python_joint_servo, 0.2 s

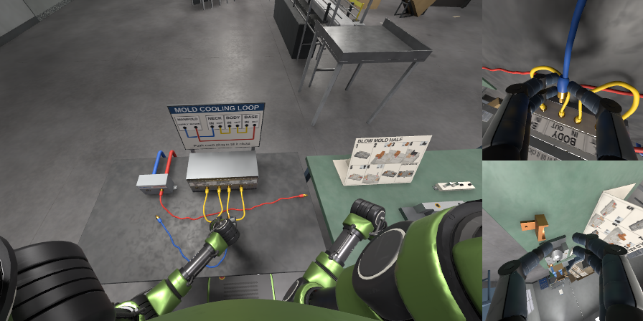R joints 48 -15 119 -37 -93 -41, 278 -565 210, 33 -58 -74, 94 11 34, 30, tips 0 -24 145, 12 23 147, -12 23 147. L joints -45 -18 100 -34 -85 -32, 366 44 65, 44 -28 -85, 7 96 -28, 11, tips 0 15 143, 12 -14 146, -12 -13 146. Torso joints 822. Base. Camera 103 -4 977, 57 -3 -82, -6 -100 0
right.servo_j([0.834, -0.261, 2.081, -0.643, -1.621, -0.708])
right.gripper.move(0.030)
right.move_thumb(0.000, -0.024, 0.145)
right.move_index(0.012, 0.023, 0.147)
right.move_middle(-0.012, 0.023, 0.147)
left.servo_j([-0.785, -0.309, 1.753, -0.590, -1.478, -0.558])
left.gripper.move(0.011)
left.move_thumb(0.000, 0.015, 0.143)
left.move_index(0.012, -0.014, 0.146)
left.move_middle(-0.012, -0.013, 0.146)
torso.move(0.822)
base.move(0.000, 0.000, 0.000)

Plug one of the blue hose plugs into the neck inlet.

right.servo_j([0.834, -0.260, 2.080, -0.644, -1.621, -0.707])
left.servo_j([-0.606, -0.330, 1.796, -0.633, -1.531, -0.787])
left.gripper.move(0.000)
left.move_thumb(0.000, -0.013, 0.129)
left.move_index(0.012, 0.011, 0.134)
left.move_middle(-0.012, 0.012, 0.133)
